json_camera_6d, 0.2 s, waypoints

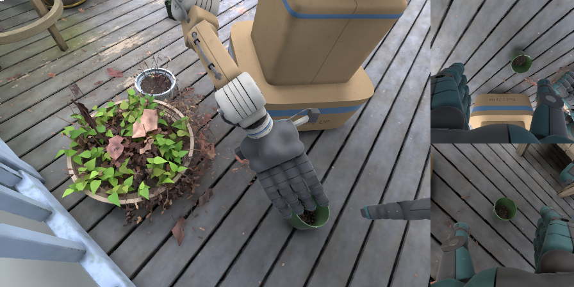R 193 75 547, 55 60 58, 5 67 -74, 156, tips 0 -96 181, 43 93 184, 14 93 184, -14 93 184, -43 93 184. L 412 130 431, -9 33 94, -99 7 -11, 156, tips 0 97 180, 43 -93 183, 14 -93 183, -14 -93 183, -43 -93 183. Camera 729, 6 -52 -85
{"right": {"position": [0.193, 0.075, 0.547], "rotation": [0.832, -0.434, -0.345, 0.046, 0.674, -0.737], "gripper": 0.156, "thumb": [0.000, -0.096, 0.181], "index": [0.043, 0.093, 0.184], "middle": [0.014, 0.093, 0.184], "ring": [-0.014, 0.093, 0.184], "little": [-0.043, 0.093, 0.184]}, "left": {"position": [0.412, 0.130, 0.431], "rotation": [0.102, 0.941, -0.323, -0.991, 0.068, -0.114], "gripper": 0.156, "thumb": [0.000, 0.097, 0.180], "index": [0.043, -0.093, 0.183], "middle": [0.014, -0.093, 0.183], "ring": [-0.014, -0.093, 0.183], "little": [-0.043, -0.093, 0.183]}}

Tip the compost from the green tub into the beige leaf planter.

{"right": {"position": [0.222, 0.097, 0.562], "rotation": [0.768, -0.274, -0.579, -0.252, 0.701, -0.667], "gripper": 0.156, "thumb": [0.000, -0.096, 0.181], "index": [0.043, 0.093, 0.184], "middle": [0.014, 0.093, 0.184], "ring": [-0.014, 0.093, 0.184], "little": [-0.043, 0.093, 0.184]}, "left": {"position": [0.413, 0.129, 0.431], "rotation": [0.103, 0.937, -0.333, -0.991, 0.068, -0.116], "gripper": 0.156, "thumb": [0.000, 0.097, 0.180], "index": [0.043, -0.093, 0.183], "middle": [0.014, -0.093, 0.183], "ring": [-0.014, -0.093, 0.183], "little": [-0.043, -0.093, 0.183]}}
